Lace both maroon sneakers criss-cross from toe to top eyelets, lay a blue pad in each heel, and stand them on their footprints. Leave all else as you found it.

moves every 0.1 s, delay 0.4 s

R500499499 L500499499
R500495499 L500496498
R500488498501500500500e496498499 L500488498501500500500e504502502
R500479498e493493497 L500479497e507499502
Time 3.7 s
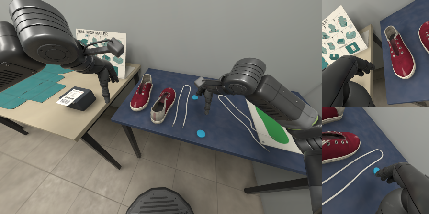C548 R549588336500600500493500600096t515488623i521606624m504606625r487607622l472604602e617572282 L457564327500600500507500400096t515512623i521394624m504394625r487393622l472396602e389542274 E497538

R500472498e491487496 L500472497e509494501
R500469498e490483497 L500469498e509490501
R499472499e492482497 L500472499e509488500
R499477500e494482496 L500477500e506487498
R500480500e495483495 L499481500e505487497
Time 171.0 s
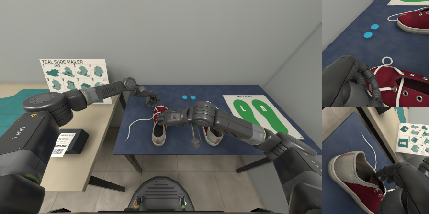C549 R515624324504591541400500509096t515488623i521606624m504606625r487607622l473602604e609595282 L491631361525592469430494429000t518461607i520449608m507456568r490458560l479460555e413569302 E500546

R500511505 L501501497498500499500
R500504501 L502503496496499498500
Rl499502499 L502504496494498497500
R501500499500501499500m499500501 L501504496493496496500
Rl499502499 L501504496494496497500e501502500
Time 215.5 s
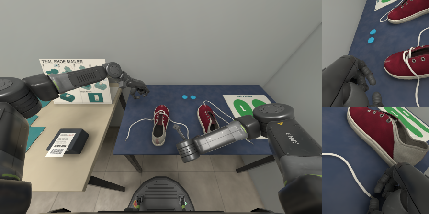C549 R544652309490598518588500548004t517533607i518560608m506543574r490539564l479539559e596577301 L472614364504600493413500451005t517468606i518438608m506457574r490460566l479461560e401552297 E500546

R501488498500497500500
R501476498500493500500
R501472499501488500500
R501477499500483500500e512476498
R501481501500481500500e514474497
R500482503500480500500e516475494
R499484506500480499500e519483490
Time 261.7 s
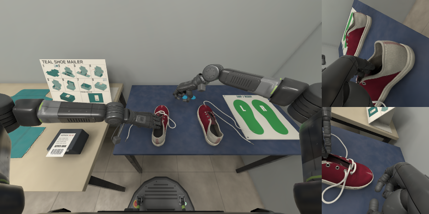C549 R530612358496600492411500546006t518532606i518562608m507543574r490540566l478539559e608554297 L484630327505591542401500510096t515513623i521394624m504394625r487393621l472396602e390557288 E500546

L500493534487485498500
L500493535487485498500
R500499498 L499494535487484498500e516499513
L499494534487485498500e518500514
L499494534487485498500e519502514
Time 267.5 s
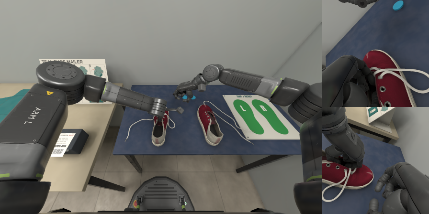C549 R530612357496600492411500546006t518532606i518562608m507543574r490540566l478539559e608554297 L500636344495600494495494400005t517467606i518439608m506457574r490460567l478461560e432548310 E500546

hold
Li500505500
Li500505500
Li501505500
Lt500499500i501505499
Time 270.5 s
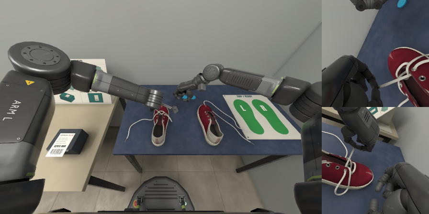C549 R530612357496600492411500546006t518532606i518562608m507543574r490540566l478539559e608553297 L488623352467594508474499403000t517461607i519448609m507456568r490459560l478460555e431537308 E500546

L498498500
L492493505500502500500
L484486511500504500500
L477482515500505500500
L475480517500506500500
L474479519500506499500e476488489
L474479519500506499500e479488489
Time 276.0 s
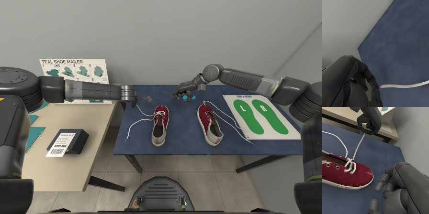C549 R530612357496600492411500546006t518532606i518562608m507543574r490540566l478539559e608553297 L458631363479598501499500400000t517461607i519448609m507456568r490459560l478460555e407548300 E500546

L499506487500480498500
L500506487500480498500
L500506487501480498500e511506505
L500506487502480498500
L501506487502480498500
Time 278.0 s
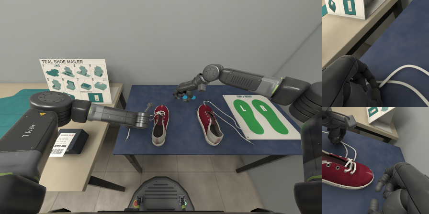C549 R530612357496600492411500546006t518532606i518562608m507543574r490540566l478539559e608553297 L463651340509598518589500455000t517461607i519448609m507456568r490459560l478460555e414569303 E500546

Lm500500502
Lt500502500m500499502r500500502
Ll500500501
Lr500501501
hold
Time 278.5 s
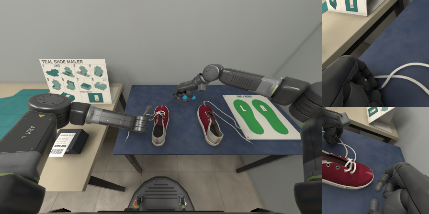C549 R530612357496600492411500546006t518532606i518562608m507543574r490540566l478539559e608553297 L462652337510598519589500455002t517466606i518440607m507457572r490459564l479462558e413570302 E500546

hold
L499486499500503500500e497489501
L499474499500507500500e490480499
L499471499500513500500e484477496
L499476499500518501500e483479494
L499480501500520501500e483480493
L499482502500521501500e483481492
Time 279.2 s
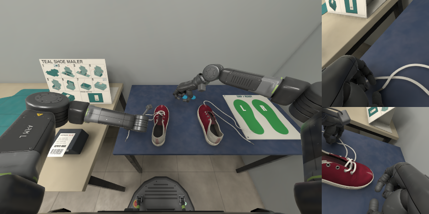C549 R530612357496600492411500546006t518532606i518562608m507543574r490540566l478539559e608553297 L462649337511598519588500452006t517468606i518438608m507456574r490460566l479461559e412569302 E500546

L500485504500521501500e483483491
L500487504500521501500e483486490
L501489506501521501500e484487490
L501490506501521501500e488489491
L501490507500520501500e488488491
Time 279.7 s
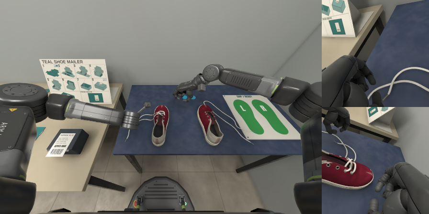C549 R530612357496600492411500546006t518532606i518562608m507543574r490540566l478539559e608553297 L462638338515598515569501427006t517468606i518438608m507456574r490460566l479461559e404558299 E500546

L502491507500520501500e488488491
L501492508500521501500e490490491
L501492507501521502500e491489492
L501492507501521502500
L502491507501520501500e490495491
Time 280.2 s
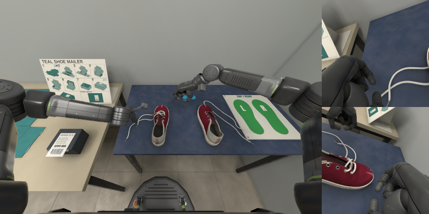C549 R530612357496600492411500546006t518532606i518562608m507543574r490540566l478539559e608553297 L463633341517598509539502408006t517468606i518438608m507456574r490460566l479461559e397551294 E500546

L502491508500520501500e490500491
L502491508500521501500e494494494
L501492507500521502500e498492497
L502491507501521502500e498495497
L502491507501521502500e497498497
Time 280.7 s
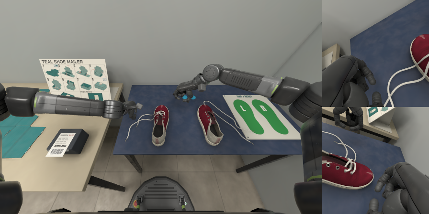C549 R530612357496600492411500546006t518532606i518562608m507543574r490540566l478539559e608553297 L464630345516599504503503400006t517468606i518438608m507456574r490460566l479461559e393547290 E500546

L502492507500521501500e501496500
L501493507500521502500e503496502
L502491508501520502500e501499501
L502491507501521502500e501505502
L502492507500521502500
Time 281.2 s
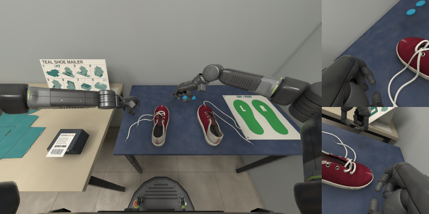C549 R530612357496600492411500546006t518532606i518562608m507543574r490540566l478539559e608553297 L465626349514599498467503406006t517468606i518438608m507456574r490460566l479461559e391544288 E500546

L503491507500521501500
L503491506500522501500
L502492506501521501500
L502493506501520502500
L502494504501515501500
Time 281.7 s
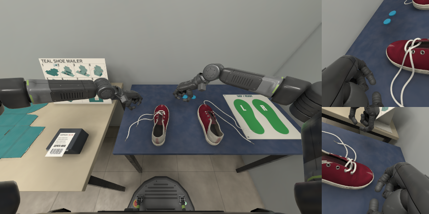C550 R530612357496600492411500546006t518532606i518562608m507543574r490540566l478539559e608553297 L465622353509599494437502423006t517468606i518438608m507456574r490460566l479461559e391544288 E500546

L502495502500511501500
L501496501500507500500
L501497501500505501500
L500498500500503500500
hold
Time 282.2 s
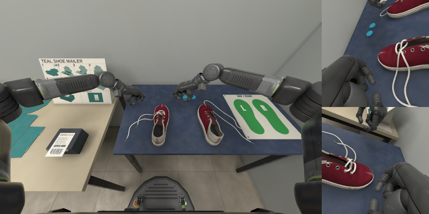C550 R530612357496600492411500546006t518532606i518562608m507543574r490540566l478539559e608553297 L466619356505600493416501446006t517468606i518438608m507456574r490460566l479461559e394550291 E500546

hold
hold
hold
Rt500497505i499503505m499500504r500500501
Rt500486514i499518515m499502519r499499514l501498505
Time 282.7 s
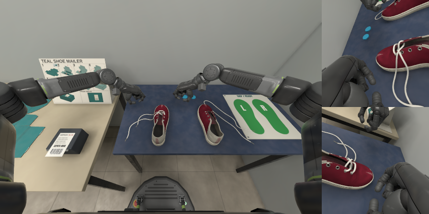C550 R530612357496600492411500546006t518532606i518562608m507543574r490540566l478539559e608553297 L466618357505600492412500452006t517468606i518438608m507456574r490460566l479461559e395552292 E500546

Rt501473518i501534517m498522542r498511540l501501526
Rt499465512i503535510m498555545r495544553l497524546
Rt499473504i504525501m499553530r498565540l492559539
Rt497483499m500537509r499549517l492562516
Rt498491498m500518500r501526501l497538498
Ri501502500r501511498l500516494
hold
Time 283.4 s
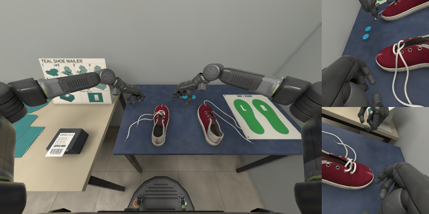C550 R530612357496600492411500546058t518506624i518594626m504564616r488550606l479540587e608553297 L466618357505600492412500452006t517468606i518438608m507456574r490460566l479461559e395552292 E500546

Rt500499500m500502500r500504499
Rl500501499
hold
hold
hold
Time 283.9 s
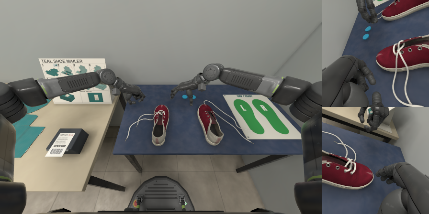C550 R530612357496600492411500546096t515488623i521606624m504606625r488606622l472603603e608553297 L466618357505600492412500452006t517468606i518438608m507456574r490460566l479461559e395552292 E500546

Rl500501500
hold
hold
hold
hold
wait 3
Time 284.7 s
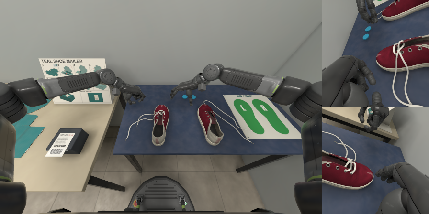C550 R530612357496600492411500546096t515488623i521606624m504606625r487607622l472605602e608553297 L466618357505600492412500452006t517468606i518438608m507456574r490460566l479461559e395552292 E500546

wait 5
R495501502497500501500 L497500492498504500500
R490503506494500503500 L493502484495508499500e497503497
R485505509492500505500 L489503476491512498500
R484505510491499505500 L487504471489514497500
R486506508492499504500 L487505468488515497500
R490503506494500504500 L487505468488516497500
R495501502 L487505467488516497500
R499499500499500501500 L488508467488516498500e500508499
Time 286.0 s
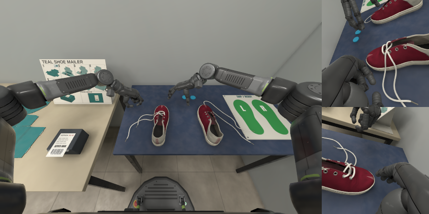C549 R526614360491598483411500546096t515488623i521606624m504606625r487607622l472605602e604556300 L463620350505599484407498463006t517468606i518438608m507456574r490460566l479461559e393554291 E500546

L487519468489514498500e501511500
L488531470491512498500e502516500
L490543476494507499500e502522499
L493548482e503523499
R500499499 L496542488
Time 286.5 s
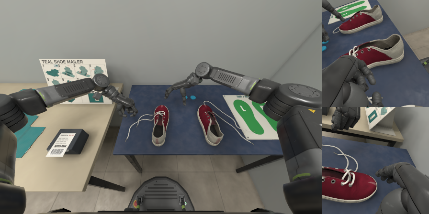C549 R522615362488596476411500545096t515488623i521606624m504606625r487607622l472605602e598560304 L457624333502593463401498489006t517468606i518438608m507456574r490460566l479461559e391559289 E500546

L498530492
L499516496
L500506498
hold
L501499499500501500500
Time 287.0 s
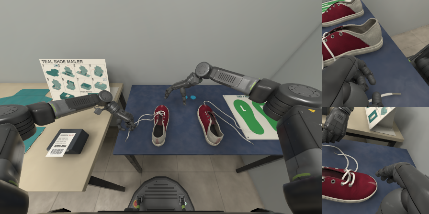C549 R522615362488596476411500545096t515488623i521606624m504606625r487607622l472605602e598560304 L453644323501590456400500498006t517468606i518438608m507456574r490460566l479461559e392568287 E500546

hold
hold
hold
hold
L500507500
L500515500500499500500
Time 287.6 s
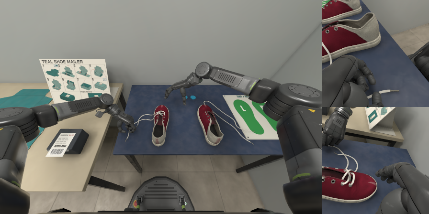C549 R522615362488596476411500545096t515488623i521606624m504606625r487607622l472605602e598559304 L453647323500590456400500499006t517468606i518438608m507456574r490460566l479461559e393571288 E500546

L501516499
L501510499
L501505499
hold
hold
Lt500497500i500502500
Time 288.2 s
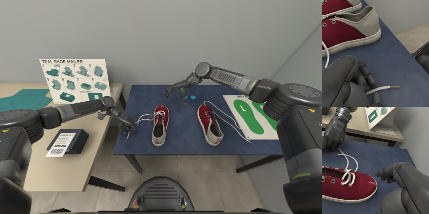C549 R522615362488596476411500545096t515488623i521606624m504606625r487607622l472605602e598560304 L453652323501590456400500498006t517468606i518438608m507456574r490460566l479461559e394574288 E500546

Lt500495500i500505500
hold
Li501504500
Li501504500
Li501504500
Lt499499500i500504500
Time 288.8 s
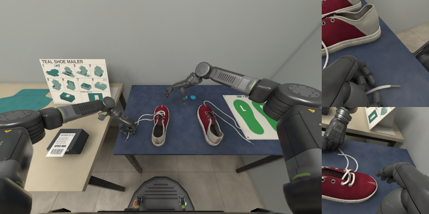C549 R522615362488596476411500545096t515488623i521606624m504606625r487607622l472605602e597560304 L453653323501590456400500498002t518466606i518440607m507456574r490460566l479461559e394575288 E500546

Lt500498500i500504500
hold
Lt500497500
Lt500496500i501504499
hold
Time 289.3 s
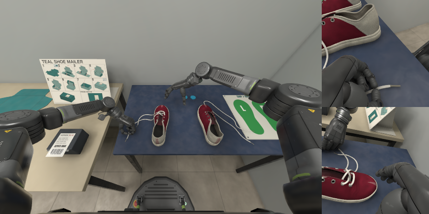C549 R522615362488596476411500545096t515488623i521606624m504606625r487607622l472605602e597560304 L453653323501590456400500498000t518463606i519446607m507456574r490460566l479461559e394575288 E500546

Lt499498500i500502499
Lt500498498i500503498m500500499
L500500498t500496497i501505497m500500497r500500497l501499498
hold
Lm500500497r500500497l501500497
Lm500500497r500500497l500500497
Lm500500497
Lm500500497r500500497l500500498
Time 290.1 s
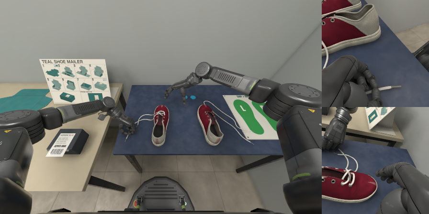C549 R522615362488596476411500545096t515488623i521606624m504606625r487607622l472605602e597560304 L453653323501590456400500498000t518461606i520449608m507456572r490460565l479461558e394574288 E500546

L500495499m500500497r500500497l500499498
R501499499 L501484500501499500500m500500497e495489499
R501499500500501500500 L502474501502496501500t499497498i499503498m500499498r499499499
L504474502503490503500t499497499r499498500
R501499499 L505480503504485505500m500500501
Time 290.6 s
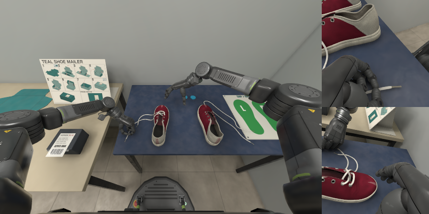C549 R522615362488596476411500545096t515488623i521606624m504606625r487607622l472605602e598560304 L453653323501590456400500498000t519461606i520449608m507456568r491460560l479461555e394574288 E500546

L506484504505482506500m500501502r500499501l500500501
L506487504506482506500
L506488504506482505500r500500501e490482492
L506488504506482505500m500500501
L507488504506482505500
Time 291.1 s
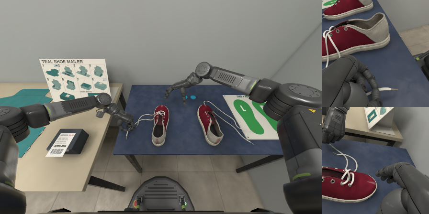C549 R522615362487596476411500546096t515488623i521606624m504606625r487607622l472605602e598559304 L454643324502592461402495483000t518461606i519449608m507456566r490459559l479460553e389567285 E500546

L507488503506482506500
L507488503506483506500
L507488504506482506500
L507488504506482506500
L507488504506482506500
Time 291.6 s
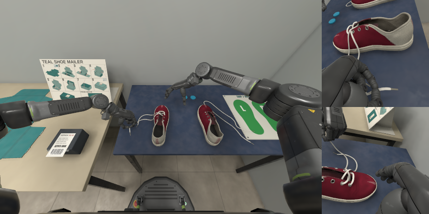C549 R522615362487596476411500546096t515488623i521606624m504606625r487607622l472605602e598560304 L457638327504596471413489453000t518461607i519449608m507457568r490459560l478460554e384559281 E500546

L507488504506482506500e505483505
L507489504506482505500e508489507
L507489504506482505500
L507488505506482506500
L508489504506481506500
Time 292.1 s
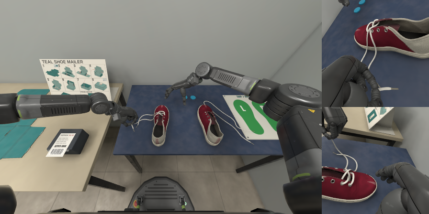C549 R522615362487596476411500546096t515488623i521606624m504606625r487607622l472605602e598560304 L460633330501598482432487428000t518461607i519449608m507457568r490459560l478460554e384549281 E500546

L508489505506481506500
L509489506506482505500
L510488507506482505500e520495518
L512489508506482506500
L515490511506483506500
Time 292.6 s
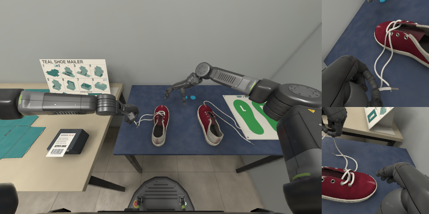C549 R522616362487596476411500546096t515488623i521606624m504606625r487607622l472605602e598560304 L463628333495599491459490409000t518461607i519449608m507457568r490459560l478460554e388546285 E500546

L521492517505483506500
L528494524505485505500
L535498530503491503500
L536503531e543504520
L530504526
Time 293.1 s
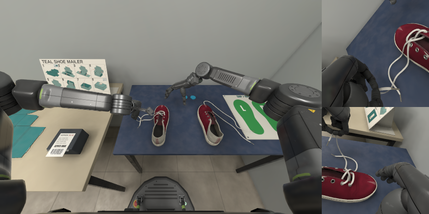C549 R522615362487596476411500546096t515488623i521606624m504606625r487607622l472605602e598560304 L469623338487599498489497401000t518461607i519449608m507457568r490459560l478460554e398545294 E500546

L521502518
L510500509
hold
L499499499
hold
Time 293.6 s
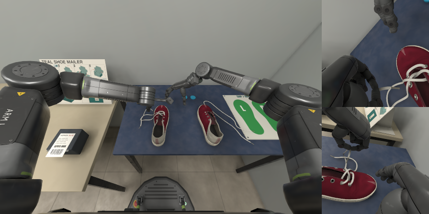C549 R522616362487596476411500546096t515488623i521606624m504606625r487607622l472605602e597560304 L484623352484599499500499400000t518461607i519449608m507457568r490459560l478460554e419546306 E500546

hold
hold
hold
hold
hold
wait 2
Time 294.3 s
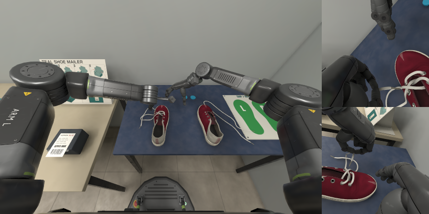C549 R522615362487596476411500546096t515488623i521606624m504606625r487607622l472605602e597560304 L486623354484599500500500400000t518461607i519449608m507457568r490459560l478460554e422547307 E500546

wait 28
L499500499500502496500
L499502498500505491500
L497504498499507487500
L497504498499508486500
L497503499499507488500
L499501498500505491500
L500500498500503495500
hold
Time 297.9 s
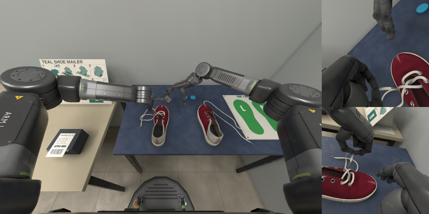C549 R522615362487596476411500546096t515488623i521606624m504606625r487607622l472605602e597560304 L486625354496600500493500400000t518461607i519449608m507457568r490459560l478460554e416549305 E500546

hold
hold
hold
hold
hold
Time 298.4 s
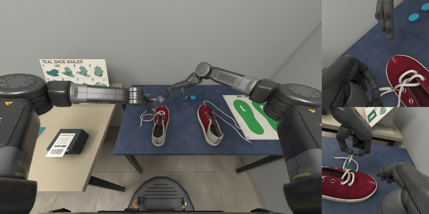C549 R522615362487596476411500546096t515488623i521606624m504606625r487607622l472605602e598560304 L486626353507600499487500401000t518461607i519449608m507457568r490459560l478460554e409553301 E500546

hold
hold
hold
hold
hold
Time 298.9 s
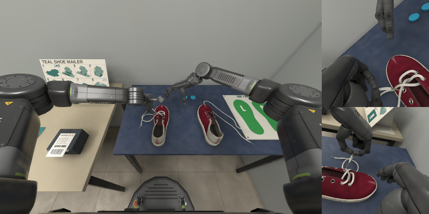C549 R522615362487596476411500546096t515488623i521606624m504606625r487607622l472605602e598560304 L486626353507600499487500401000t518461607i519449608m507457568r490459560l478460554e409553301 E500546

hold
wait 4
L499500500499502497500
L498500501498504493500e490501495
L497501503497507489500
L497500503497508487500
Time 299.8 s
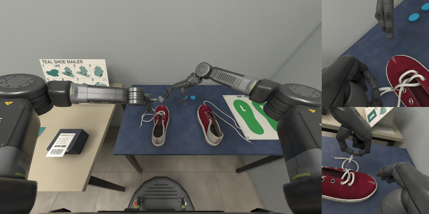C549 R522615362487596476411500546096t515488623i521606624m504606625r487607622l472605602e598560304 L486626353507600499487500401000t518461607i519449608m507457568r490459560l478460554e409553301 E500546

L498500503497508487500
L498500503497508488500
L498501502498506490500
L499500501499504493500
hold
